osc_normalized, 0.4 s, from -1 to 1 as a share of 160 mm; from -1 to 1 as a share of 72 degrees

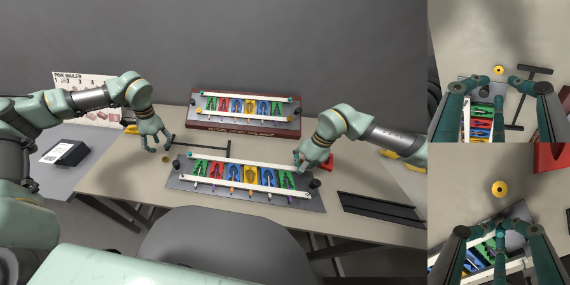R 481 -281 51, 0 0 -100, -87 -50 0, 19, tips 0 -16 146, 17 5 145, -14 12 145. L 455 299 110, 0 0 -100, 77 64 0, 38, tips 0 27 147, 23 -14 147, -23 -14 147. Base. Camera 104 13 541, 68 11 -73, 16 -99 0

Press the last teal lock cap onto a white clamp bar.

[-0.017, -0.005, 0.044, 0.000, 0.000, 0.000, 0.68, 0.000, -0.020, 0.000, -0.002, 0.017, 0.004, 0.006, -0.012, -0.001, 0.000, 0.000, 0.000, 0.000, 0.000, 0.000, 0.46, 0.000, 0.000, 0.000, 0.000, 0.000, 0.000, 0.000, 0.000, 0.000, 0.000, 0.000, 0.000]
